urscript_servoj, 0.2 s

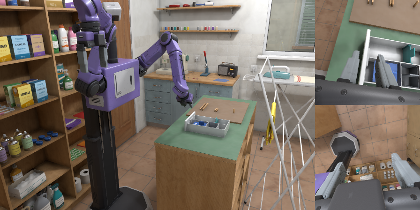R joints 161 -16 -68 84 70 -128 -16, 340 -468 534, 0 0 -100, 0 -100 0, 94. L joints 136 7 28 112 85 92 131, 435 252 166, -2 70 -71, 100 2 0, 34. Torso joints 824. Base. Camera 956 -1131 690, -45 83 -33, 88 47 -2
servoj([2.8083, -0.2840, -1.1836, 1.4705, 1.2220, -2.2326, -0.2709]) # right
rq_move(0) # right
servoj([2.3704, 0.1232, 0.4898, 1.9560, 1.4873, 1.6018, 2.2922]) # left
rq_move(163) # left
set_torso([0.824])
set_base([0.000, 0.000, 0.0000])

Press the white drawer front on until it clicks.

servoj([2.8089, -0.2847, -1.1831, 1.4708, 1.2226, -2.2334, -0.2700]) # right
servoj([2.3823, 0.1030, 0.5186, 1.9399, 1.5101, 1.6367, 2.2692]) # left
set_base([0.000, 0.000, 0.0002])
